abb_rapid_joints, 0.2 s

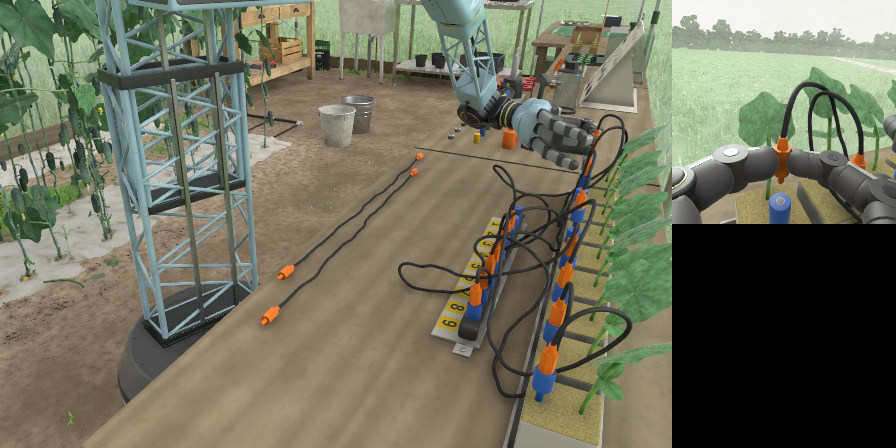R joints -16 93 42 87 11 -98 49, 763 482 158, 100 2 -5, 2 -100 0, 5, tips 0 -16 158, 30 95 176, 0 12 161, -30 95 176. Torso joints 755. Base. Camera 1195 -617 495, -66 60 -45, 67 74 1
MoveAbsJ [-16.3,93.4,42.5,87.1,11.0,-97.9,48.9], vmax, fine, tool0;
g_MoveTo 5.0;
Set_thumb [0.0,-16.5,157.9];
Set_index [30.3,95.1,175.7];
Set_middle [0.0,11.8,160.8];
Set_ring [-30.3,95.3,175.7];
Set_torso [754.6];
Set_base [0.0,0.0,0.0];

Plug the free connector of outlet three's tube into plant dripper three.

MoveAbsJ [-16.4,94.0,42.0,86.5,10.4,-97.4,49.2], vmax, fine, tool0;
g_MoveTo 0.0;
Set_thumb [0.0,2.4,145.9];
Set_index [30.3,95.2,175.6];
Set_middle [0.0,-19.2,134.8];
Set_ring [-30.3,96.3,175.4];
